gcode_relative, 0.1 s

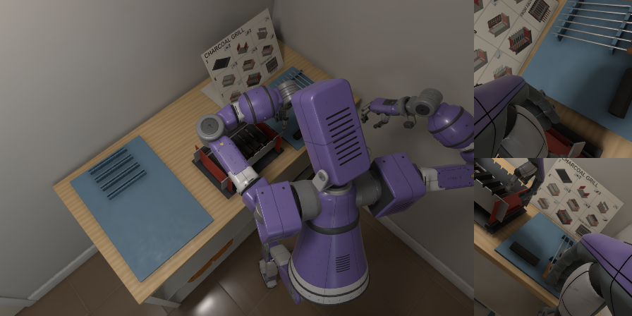R 321 -287 252, 0 0 -100, 82 57 0, 28, tips 15 25 124, 23 69 125, 6 68 125, -10 40 66. L 442 18 178, -36 0 -93, -93 -1 36, 42, tips 15 -19 124, 24 -75 125, 7 -75 125, -10 -40 66. Base. Camera -192 372 1222, 44 -12 -89, -24 -97 1

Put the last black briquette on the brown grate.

T1 G91 G1 X0.0 Y0.0 Z0.0 A0.0 B0.0 C0.0 S28.0
T2 G91 G1 X4.2 Y-17.6 Z-0.1 A0.1 B0.6 C4.3 S41.3
